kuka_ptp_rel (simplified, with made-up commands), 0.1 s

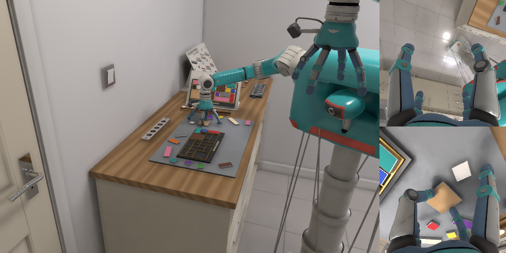R joints -49 53 38 95 -111 80 -62, 61 -693 26, 0 0 -100, -87 -49 0, 42, tips 0 -27 122, 85 0 117, 0 28 122, -85 0 117. L joints 123 29 -80 52 -60 109 -37, 480 58 501, 0 0 -100, 0 -100 0, 126, tips 0 73 123, 73 0 123, 0 -73 123, -73 0 123. Torso joints 547. Base. Camera 1136 318 695, -62 -65 -43, -73 69 2

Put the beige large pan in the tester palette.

R: PTP_REL {A1 -0.62, A2 0.27, A3 0.80, A4 0.67, A5 0.52, A6 0.50, A7 0.29}
R: GRIP(26.8)
R: SET_index({index_x -1.9, index_y 0.0, index_z 1.2})
R: SET_ring({ring_x 1.8, ring_y 0.0, ring_z 0.6})
L: PTP_REL {A1 -0.01, A2 0.06, A3 0.01, A4 0.09, A5 0.01, A6 -0.02, A7 0.03}
